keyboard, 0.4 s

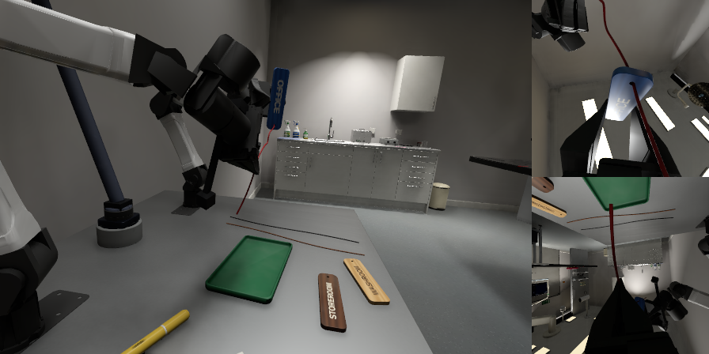R -15 100 513, 43 45 78, -90 14 42, 0. L 23 -46 696, 35 -39 -85, 93 3 37, 39. Camera 317, 1 21 98, 100 -6 0

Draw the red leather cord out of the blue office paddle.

R> a49 r23 s60 k7 j10 x1 L> r1 w11 q2 l1 x10
